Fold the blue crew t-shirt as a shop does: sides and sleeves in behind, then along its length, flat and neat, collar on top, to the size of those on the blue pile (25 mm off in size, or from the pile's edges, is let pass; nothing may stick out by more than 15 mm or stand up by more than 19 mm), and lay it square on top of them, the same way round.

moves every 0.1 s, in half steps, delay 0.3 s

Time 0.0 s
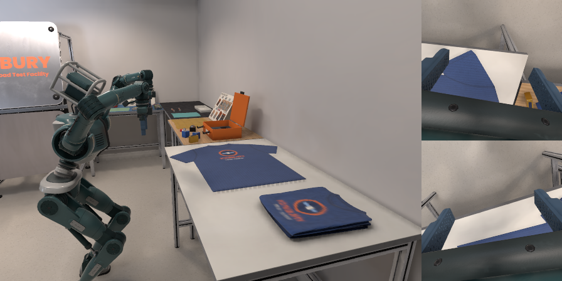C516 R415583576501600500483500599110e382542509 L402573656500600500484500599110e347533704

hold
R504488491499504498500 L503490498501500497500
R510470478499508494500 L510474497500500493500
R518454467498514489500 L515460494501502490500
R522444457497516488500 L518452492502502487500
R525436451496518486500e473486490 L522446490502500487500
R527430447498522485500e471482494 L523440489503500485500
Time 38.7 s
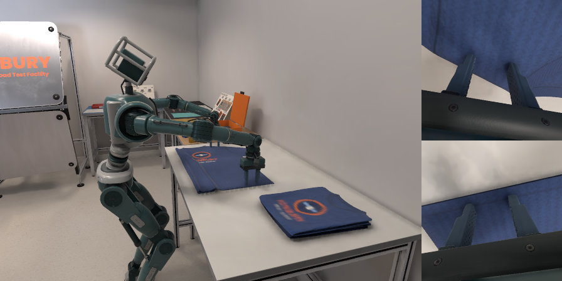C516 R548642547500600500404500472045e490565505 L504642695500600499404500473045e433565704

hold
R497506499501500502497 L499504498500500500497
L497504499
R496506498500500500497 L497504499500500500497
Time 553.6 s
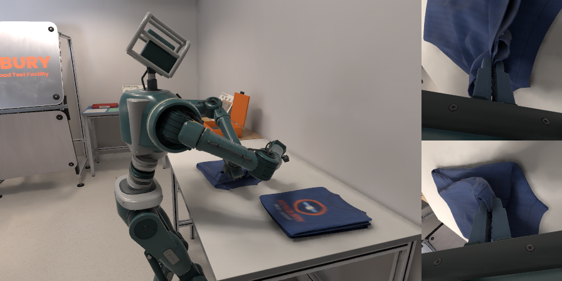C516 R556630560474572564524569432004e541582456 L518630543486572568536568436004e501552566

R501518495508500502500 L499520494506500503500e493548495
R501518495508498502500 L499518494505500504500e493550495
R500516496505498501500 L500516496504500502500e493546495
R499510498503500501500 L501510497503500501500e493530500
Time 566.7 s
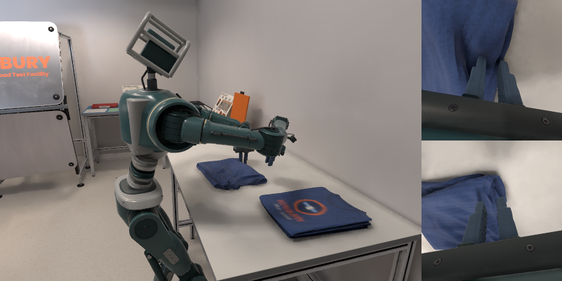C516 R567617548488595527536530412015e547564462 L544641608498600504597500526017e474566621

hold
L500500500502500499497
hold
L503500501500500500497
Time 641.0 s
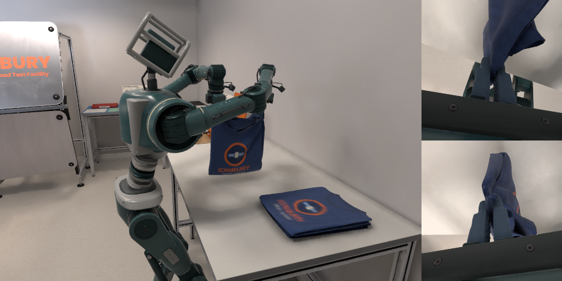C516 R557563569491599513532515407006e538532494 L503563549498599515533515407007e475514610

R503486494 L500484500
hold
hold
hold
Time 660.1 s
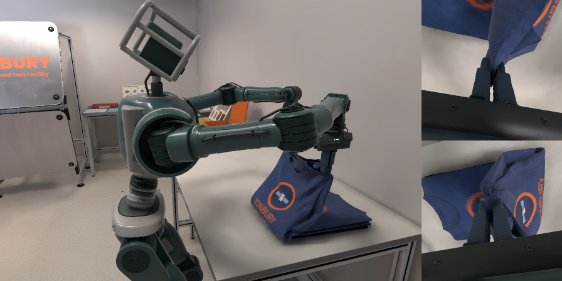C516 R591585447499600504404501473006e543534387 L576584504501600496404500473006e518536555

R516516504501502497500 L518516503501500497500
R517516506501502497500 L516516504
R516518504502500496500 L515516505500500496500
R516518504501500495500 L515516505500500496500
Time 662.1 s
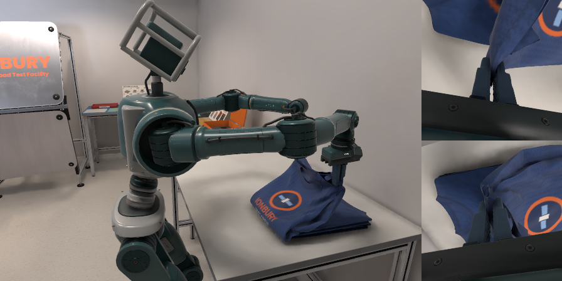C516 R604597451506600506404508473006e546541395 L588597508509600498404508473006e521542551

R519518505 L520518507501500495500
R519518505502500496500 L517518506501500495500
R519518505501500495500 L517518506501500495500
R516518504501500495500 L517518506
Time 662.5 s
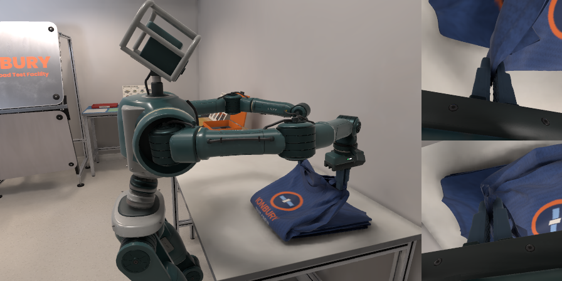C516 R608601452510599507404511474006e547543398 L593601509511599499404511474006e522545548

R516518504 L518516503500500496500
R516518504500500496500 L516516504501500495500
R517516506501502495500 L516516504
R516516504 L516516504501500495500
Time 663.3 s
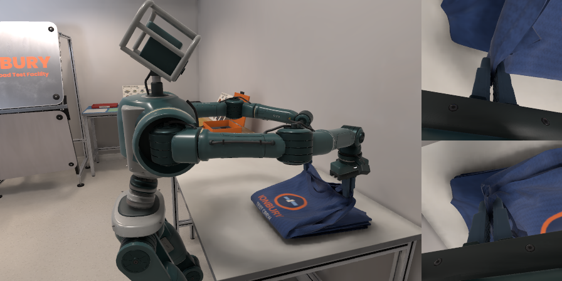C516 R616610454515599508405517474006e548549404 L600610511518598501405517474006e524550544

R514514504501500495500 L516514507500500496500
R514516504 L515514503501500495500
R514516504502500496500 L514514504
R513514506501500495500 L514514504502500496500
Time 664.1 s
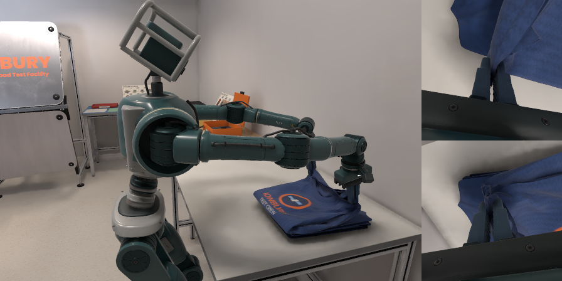C516 R622616456521597510406523474006e548553409 L607616512523597503406523474006e525554539

hold
hold
hold
hold
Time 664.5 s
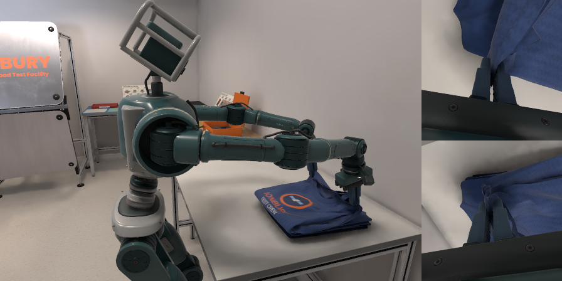C516 R623618456522597510406524474006e548554410 L608617513524597502406524474006e525555538

R505504501502500499500 L505506501501500497500
R509510504 L509510504
R510514506501500497500 L512514505501500497500
R510514506 L512512505502500496500
R510512506501500495500 L509512504502500496500
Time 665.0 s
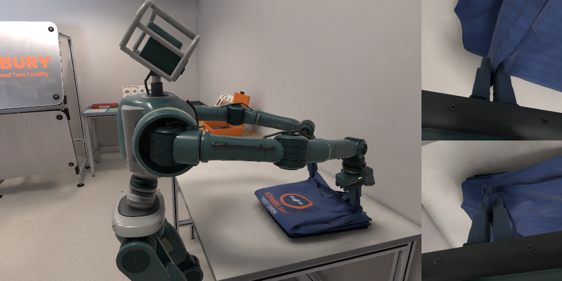C516 R624619457522597511406524474006e548555411 L608619513525597503407525474006e525556538

R510512506 L509512504500502496500
R511512503500502496500 L509512504500502496500
R509512504501502497500 L510510506502500496500
R508512502502500496500 L509510504502500496500
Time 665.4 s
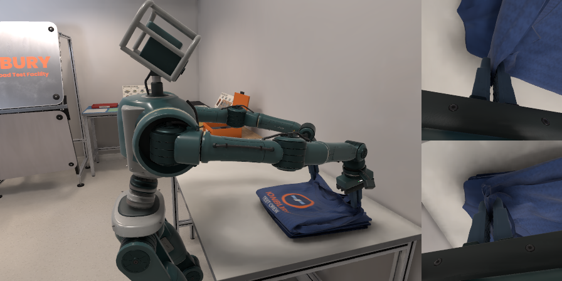C516 R626621458525596511407527475006e548557414 L611622514527596503407527474006e525557536

R508510502501500495500 L508510502501500495500
R509508504 L508510502
R509508504501500497500 L507510505501500497500
R508510502502500496500 L508510502500500496500
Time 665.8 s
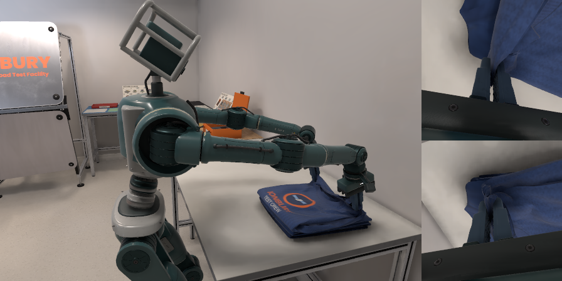C516 R628624458527596512408529475006e548558416 L612624515529596504408529475006e525559534

R506510503501500495500 L508508502501500495500
R506510503501500495500 L506508503
R506510503501500495500 L506508503502500496500
R505508501 L506508503501500495500
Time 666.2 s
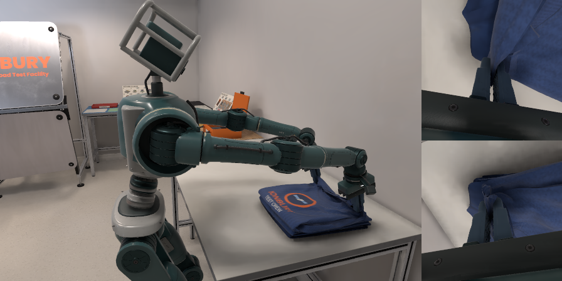C516 R630626459530595512409532475006e548560418 L614626515532595504409532475006e525560533

R505506501501500497500 L505508501501500495500
R504504502501500497500
hold
hold
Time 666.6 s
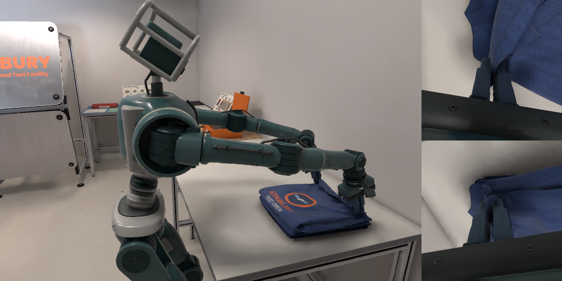C516 R630627459532594513409534476006e547561418 L615627516534594505410535475006e525561533

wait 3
L503500501
L504502502
hold
hold
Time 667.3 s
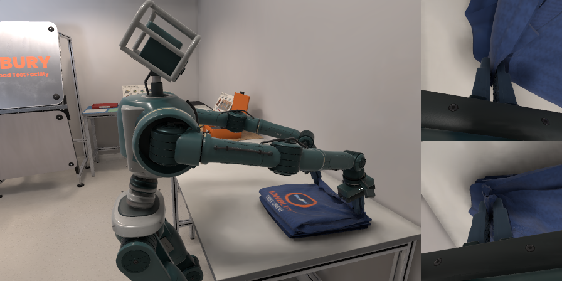C516 R631628460533594513410535476006e547561418 L615628516535594506410535475006e525561533

L500500500
hold
hold
R503500501501500497518 L503500501501500497518
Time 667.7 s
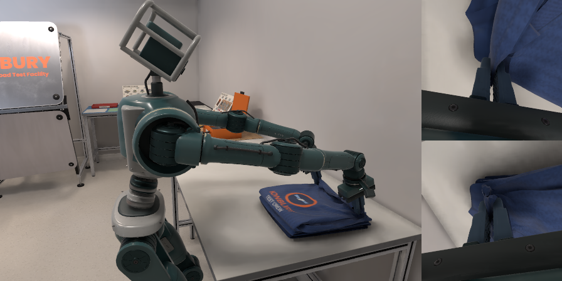C516 R631628460533594513410535476006e547561418 L615628516535593506410535475006e525562532

R505498501501500495500 L505498501
R507498500501500495500 L505498501501500495500
R507498500501500495500 L504498500501500495500
R506498503501500495500 L506498503501500495500
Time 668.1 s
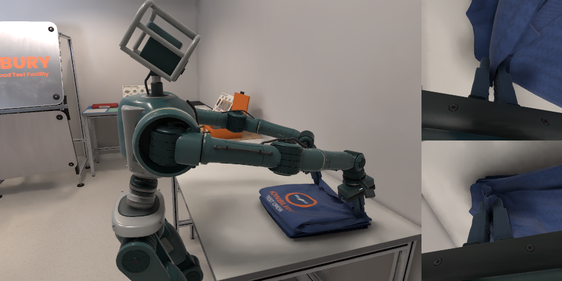C516 R631628460534593513410536476006e547561417 L616628516536593506410536475013e525562533

R506498503501500495500 L508498502501500495500
R508500502503500494500 L508498502501500495500
R510500501503500494500 L508498502501500495500
R510500501500500493500 L511498503502500492500
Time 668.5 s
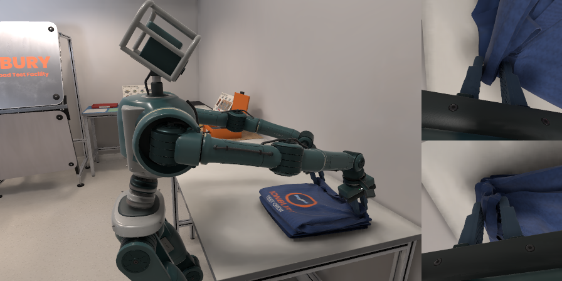C516 R632627460537592514411540476024e548561416 L617627517540592507412540475024e525561534

R511500503500500493500 L511500503502500492500
R512500505502500492500 L511500503500500493500
R512500505502500492500 L513500502502500492500
R513500502502500492500 L514500504502500492500
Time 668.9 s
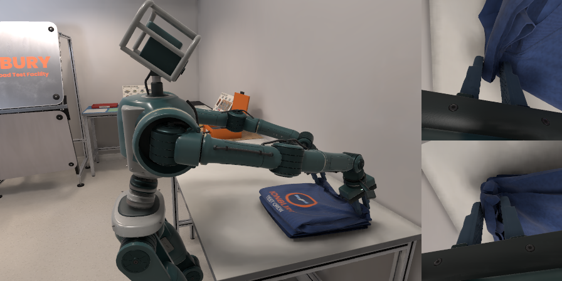C516 R634627460542589515414544477024e548561415 L619627517544589508414545476024e525561535

R514500504503500494500 L514500504502500492500
R514500504503502494500 L512500505502500492500
R513500506502502492500 L513500502502500492500
R512500505502500492500 L514500504502500492500
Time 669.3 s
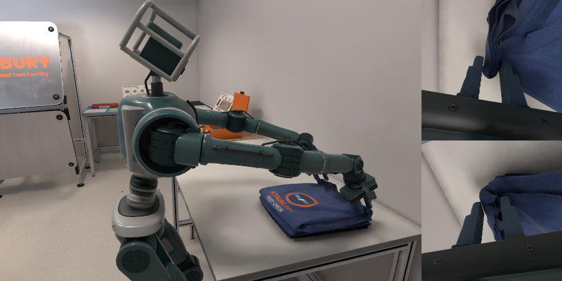C516 R637627461547587517416550477024e547562415 L622627518549587509417550476024e525562534

R512500505502500492500 L513498502502500492500
R513498502502500492500 L511498503502500492500
R511498503502500492500 L511498503502500492500
R513498502504500491500 L512500505502498492500
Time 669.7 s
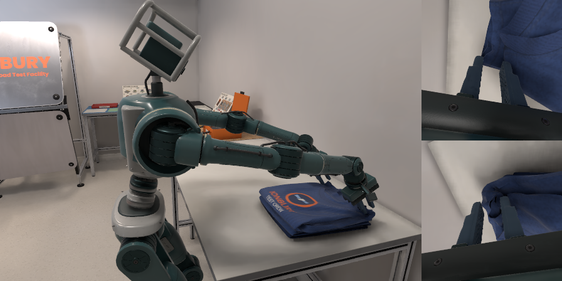C516 R640627462552584518419555479024e547563416 L625627519555583511420555477024e525563534

R512498505504500491500 L513498502502500492500
R513498502502500492500 L513498502502500492500
R512498505501500490500 L512496505502500492500
R512498505501500490500 L512498505502500492500
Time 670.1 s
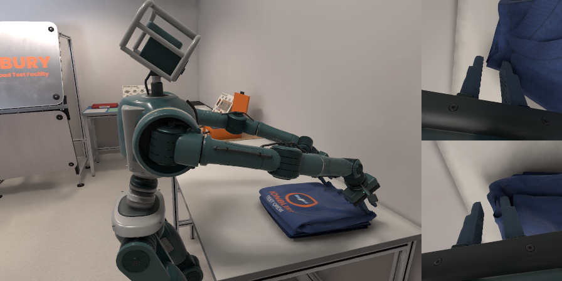C516 R643626463558579520423561481024e547564416 L627626519560579513424561478024e525563533

R511498503502500492500 L512498505504500491500
R511498503502500492500 L513498502502500492500
R513498502502500492500 L513496502502500492500
R513498502502500492500 L511496503501500490500
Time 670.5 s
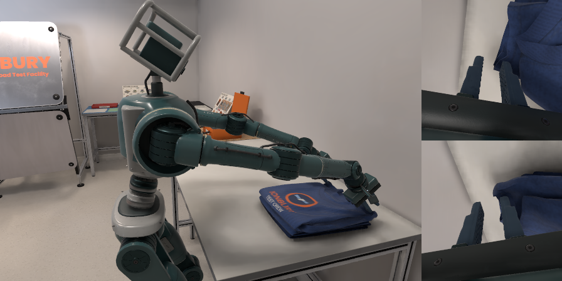C516 R645626464562575521427566481024e547565417 L630626520564575514428566479024e525564532

R511498503502500492500 L511498503502500492500
R506498503 L506498503501500495500
hold
R500498500502500499500
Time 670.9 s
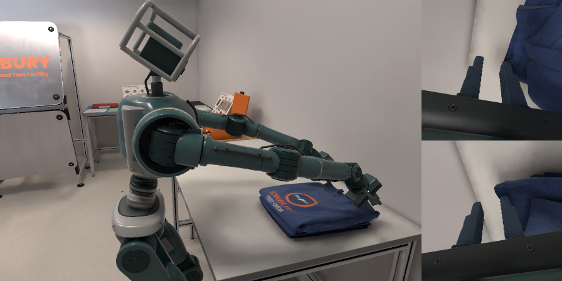C516 R648625464567571522431570482024e547566418 L632625521569571515432571480024e525565531

hold
R502500499
hold
hold
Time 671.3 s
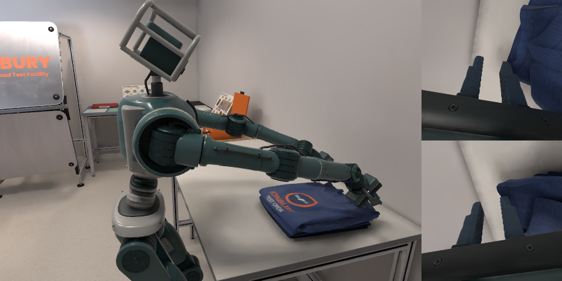C516 R648625464568570523432572483024e547566418 L633625521570570515433572480024e525565531

R497480499 L499480498
R496460498 L497460499
R495450496 L496450500
R492452498 L492454498
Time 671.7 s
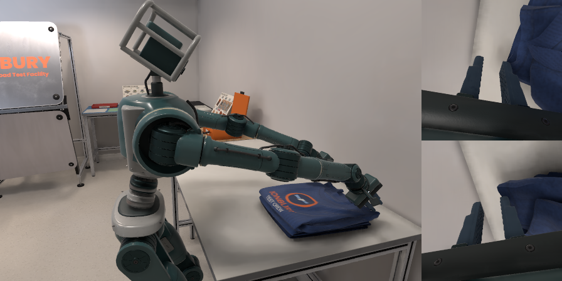C516 R648625464568570523432572483024e547566418 L633625521570570515433572480024e525565531

R490456499 L491456496
R489458497 L489458497
R488460495498500501500e500462477 L489458497501500502500
R487462494499500503500 L485460495502502503500
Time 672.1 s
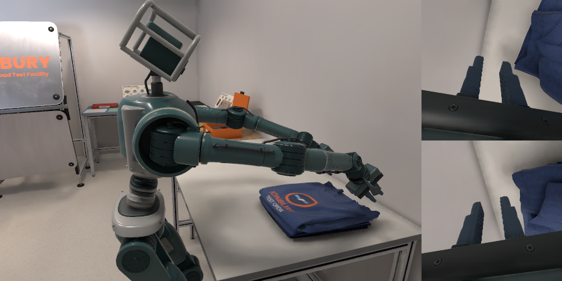C516 R647614464568569523433572483024e548559412 L631614520570569515433572480024e525558537

R483464491499500505500 L480460493501504506500
R480464489497500506500 L475460489502506508500
R476462486495500507500 L472460488503508510500
R475464485494500510500 L469462486504510511500
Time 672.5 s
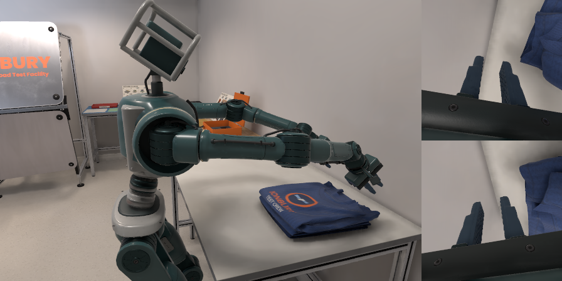C516 R644606463567570522432571483024e548552406 L628605519569570515432571482024e524551542

R473466481494500513500 L466462485505512513500
R470466480494500513500 L462462483506514515500
R469466479494500513500 L459464482507516517500
R469468479492500514500 L458464480507516517500
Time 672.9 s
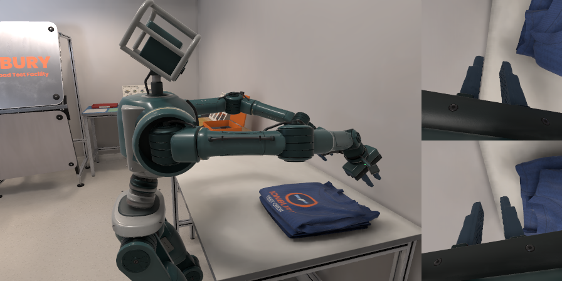C516 R639598460563575520427566480024e548546401 L622597517565575513426566489024e523544547

R469470479492498514500 L457464481507518517500
R469470479492498514500 L457466481506520518500
R466472478493500516500 L456466480506518518500
R469472479492500514500 L456466480505518516500e490468503
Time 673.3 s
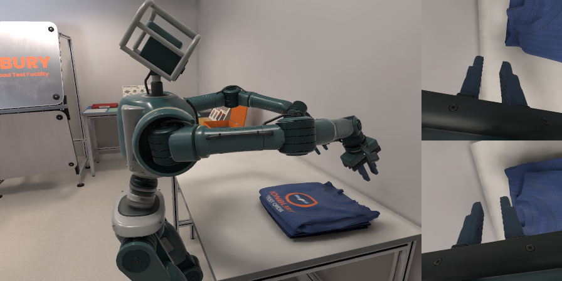C516 R632591455555582515421557477024e546540396 L613589513557581510418557501024e521537550

R469474479492500514500 L455466478505520516500
R470472480494500513500 L456466480505520516500
R473474481495500512500 L457468478504520514500
R474478483494500510500 L458470480504518511500
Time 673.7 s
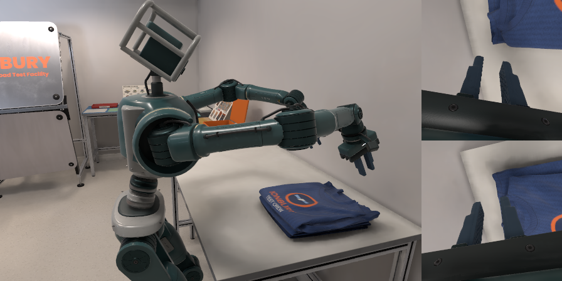C516 R625584450546588511416547473024e545535393 L603581508548587506413547516024e519531552

R475478485494502510500 L458470480504518511500
R478476485495502507500 L461468481503518510500
R479478487495500507500 L461470481503518510500
R479478487496500509500 L460470479503518510500
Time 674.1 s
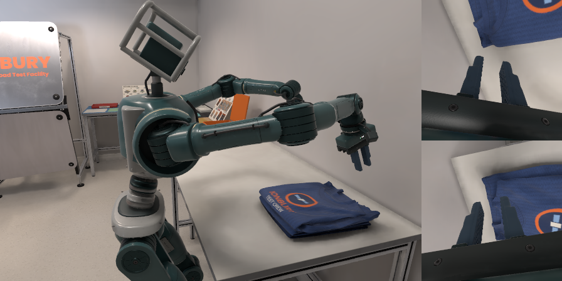C516 R619579446539592507412539472024e543532390 L594574504540592502413538531024e517526553

R478480485496500509500 L460470479502518511500
R478480485495500507500 L460470479502520511500
R479478487495500507500 L459472477503520510500
R479480487497502506500e493480495 L459472477502520508500
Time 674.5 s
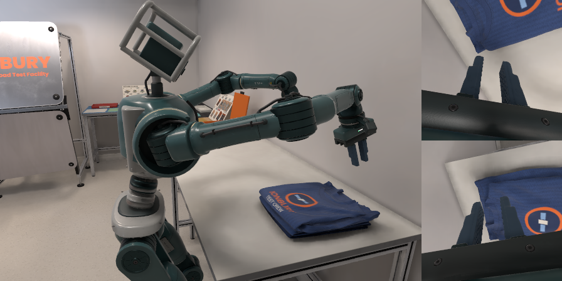C516 R614574443533594504410533471024e542529389 L585567500534594499415531544024e515522554

R479480487497502506500 L459472477502520508500
R479480487495500507500 L457472478502520508500
R479482487495500507500 L458472476501520509500
R480482486497500506500 L458472476501520509500
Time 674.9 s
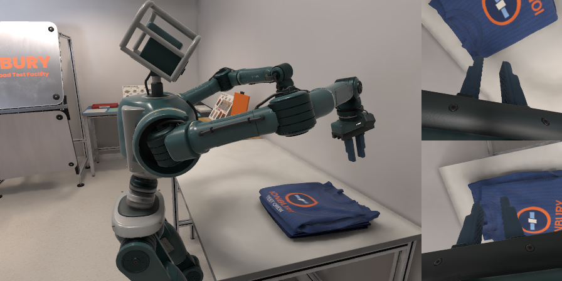C516 R609570440528596501408527471024e541525387 L576561495527596496421525556024e514519554

R480482486497500506500 L458474476500522507500
R480482489497500506500 L456474477500522507500
R480484489497500506500 L457474478501522506500
R480484489497502506500 L457474474501522506500
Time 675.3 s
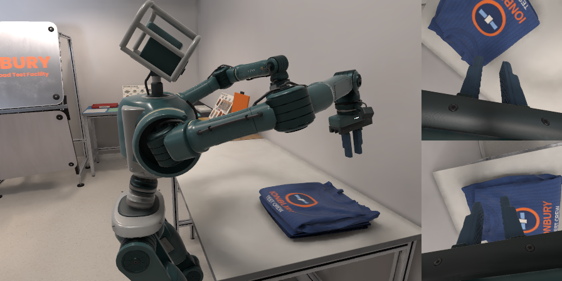C516 R605565437523597498407522470024e539523386 L567555490521598494430520568024e512516553

R481484488497502506500 L457474474500522507500
R482484489497500506500 L455474475499522505500
R482486489497500506500 L455476475499522505500e494484494
R482488489496500505500 L455476475499522505500
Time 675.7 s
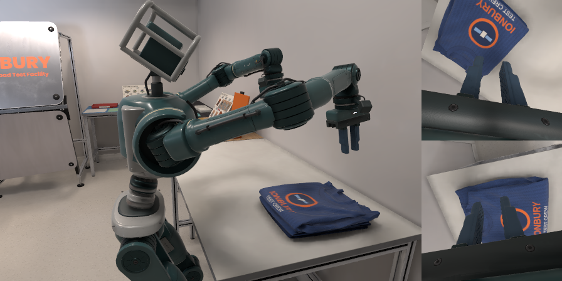C516 R600561434518598495406516471024e538521384 L556548484514599491443516581024e512514552

R482488489496500505500 L455478475499524505500
R482488489499500505500 L454478473499524505500
R483490491499500505500 L456478472498524504500
R483492491498500504500 L457480474499522503500
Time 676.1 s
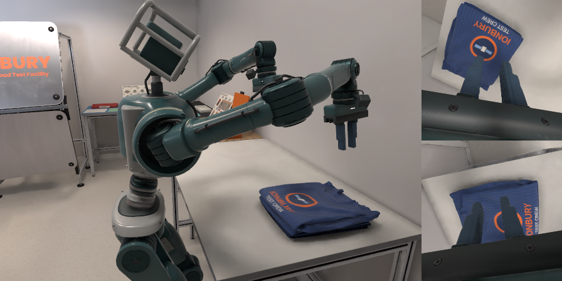C516 R597559432515599493405512470024e537519383 L547544479510599488455515588024e511511551

R490494494 L473488486499514503500
L493496495
hold
hold
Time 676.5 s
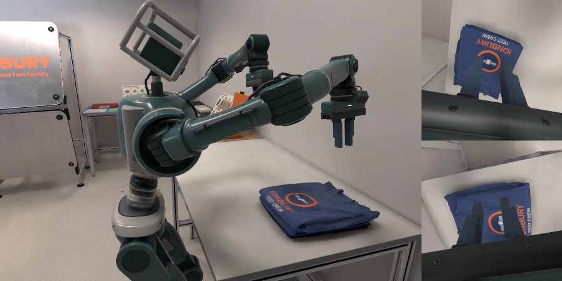C516 R593557430512599491405508470024e536518382 L538539474505599486470515594024e511510548

R500500500498500501540 L500500500500500500540
R500500500498500501540 L500500500500500500540
R500500500500500500540 L500500500500500500540
R500500500500500500540 L500500500500500500540
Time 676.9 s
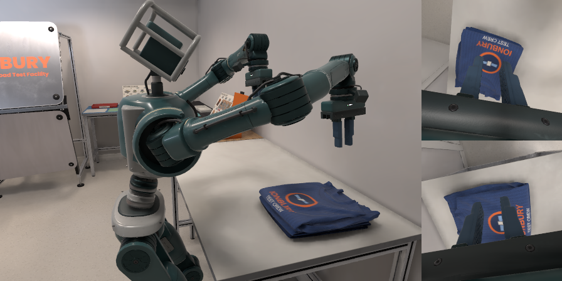C516 R593557430511599491405508470024e535518382 L538539474504599486471515595024e511510548

R500500500500500500540 L500500500500500500540
R500500500500500500540 L500500500500500500540
R500500500500500500540 L500500500500500500540
R500500500500500500537 L500500500500500500540
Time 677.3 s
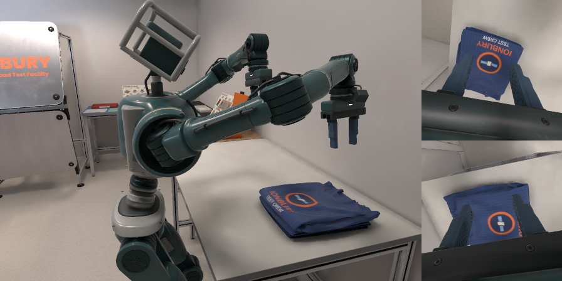C516 R593557430511599491405508470059e536518382 L538539474504599486471515595056e511510548

L500500500500500500532
hold
hold
hold
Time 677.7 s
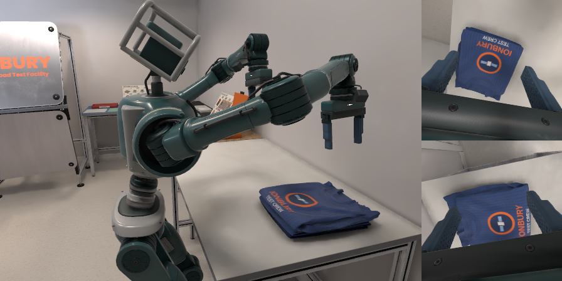C516 R593557430511599491405508470095e536518382 L538539474504599486471515595092e511510548

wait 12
L499500498
hold
hold
hold
R491514505503500501460 L502516508500486500460
R484528509504500500460 L504532514499472503460
R481534511504500500460 L506540518500468504460
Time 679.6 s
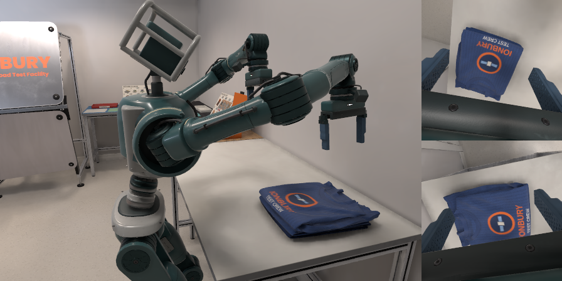C516 R593557430511599491405508470110e536518382 L538539473504599486471515595110e511510548

R481534511503500501460 L507540519500470504460
R482532513504500502463 L507540517499470503460e493506520
R483532510504500502500 L506540515499470503468
R483532510504500500500 L505540516499470503500
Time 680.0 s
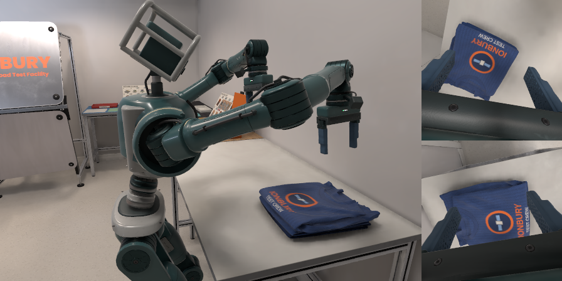C516 R590561432511599493405509470087e535520379 L539545476505599486456514589091e511511551

R483534510504500500500 L505540516499470503500
R482534513 L506540515499472503500
R483532510504500502500 L508540514499474503500
R483532510505500501500 L508540514499474503500
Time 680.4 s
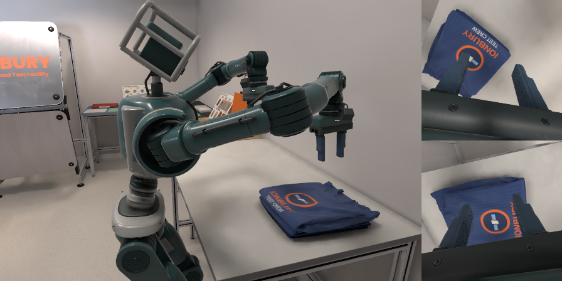C516 R586568434511599496405509470051e535523377 L540554479506599487437514576055e510513555

R483532510 L507542512501474502500
R484532512503500501500 L506542510501474502500
R484534512503500501500 L506540510500474500500
R485534511504500500500 L507540512498476501500
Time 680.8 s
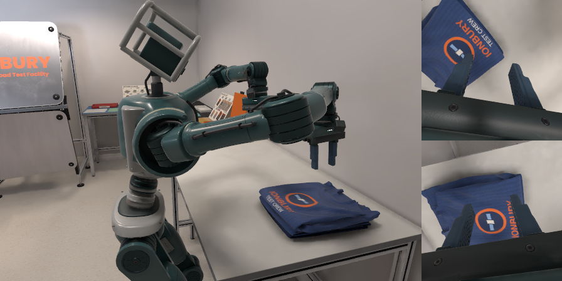C516 R583576437510599499405509470050e535526375 L541562482506599488422513561050e510516558

R485532511 L508542509498476501500
R483532510503500501500 L508542507501476502500e503506501
R483534510503500501500 L508542507501478502500
R484534509503500501500e501506497 L507542505500480500500
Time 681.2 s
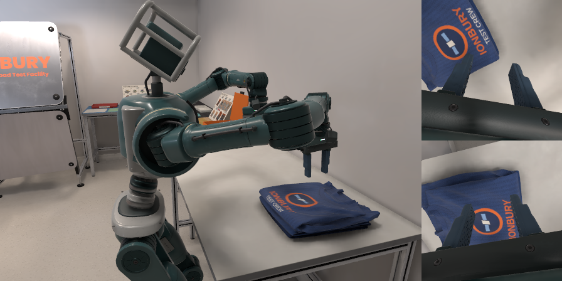C516 R579583439510599501405510471050e535529373 L543571485508599489412512545050e510519560

R485534511503500501500 L507542505500480500500
R486532513504500500500 L509542504500480500500
R485534511 L509542504500480500500
R486534508503500501500 L507542505500480500500
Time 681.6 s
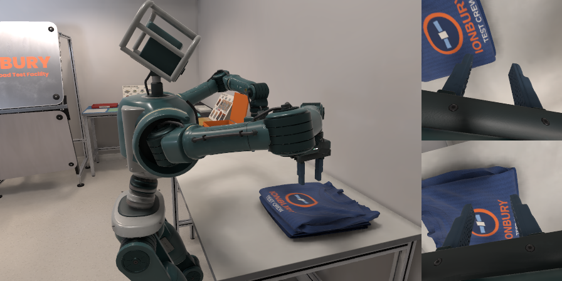C516 R576591441510599503405510471050e536532373 L545582486509599491405511528050e511522560

R485532511503500501500 L507542505499480498500
R485532511 L509544504499480498500
R485534511503500501500 L509544504500482500500
R487534510504502500500 L507544505500482500500
